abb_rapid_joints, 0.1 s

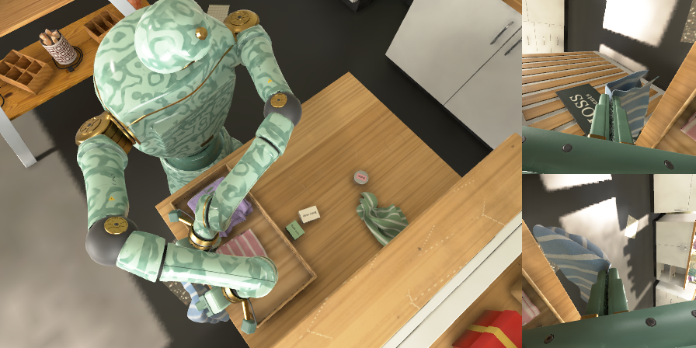R joints 133 23 -132 77 -135 140 -5, 573 -337 199, -26 -68 -69, -8 -69 72, 2. L joints 118 -19 -98 65 -88 43 -110, 484 -322 201, 10 -72 -68, 10 69 -72, 2. Torso joints 180. Base. Camera 648 -203 1011, -25 24 -94, 70 71 -1
T_ROB_R: MoveAbsJ [133.3,23.0,-132.5,76.6,-134.5,140.4,-5.1], vmax, fine, tool0;
T_ROB_R: g_MoveTo 2.1;
T_ROB_L: MoveAbsJ [117.7,-19.5,-98.2,65.3,-87.7,43.0,-110.3], vmax, fine, tool0;
T_ROB_L: g_MoveTo 2.3;
Set_torso [179.6];
Set_base [0.0,0.0,0.0];

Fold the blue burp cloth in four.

T_ROB_R: g_MoveTo 0.8;
T_ROB_L: MoveAbsJ [117.7,-19.4,-98.2,65.4,-87.8,42.9,-110.3], vmax, fine, tool0;
T_ROB_L: g_MoveTo 0.8;
Set_base [0.1,-0.2,0.0];
